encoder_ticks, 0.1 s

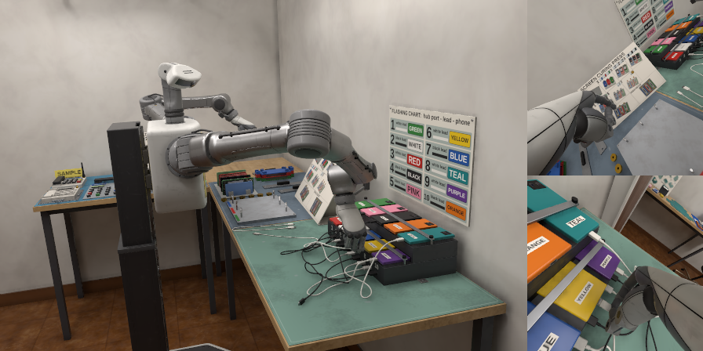R joints 89 70 -107 102 -97 75 -37, 544 -338 67, 3 29 -96, -3 -96 -29, 0, tips 18 42 122, 19 57 124, 7 48 69, -11 46 61. L joints 103 130 -98 131 -79 54 -173, 377 407 283, 0 0 -100, -97 23 0, 0, tips 27 -86 102, 31 -119 131, 6 -43 70, -10 -41 63. Torso joints 710. Base. Camera -4 -1508 633, 22 95 -24, 97 -24 -5
3060,2849,832,3207,948,2897,1623,0,18,42,122,19,57,124,7,48,69,-11,46,61,3220,3530,936,3539,1146,2662,84,0,27,-86,102,31,-119,131,6,-43,70,-10,-41,63,710,0,0,2048

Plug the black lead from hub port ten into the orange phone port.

3058,2844,834,3196,949,2895,1619,0,19,50,119,21,50,120,7,49,68,-11,47,60,3220,3527,935,3538,1145,2662,85,0,27,-85,103,31,-119,131,6,-43,69,-10,-41,63,710,0,0,2048
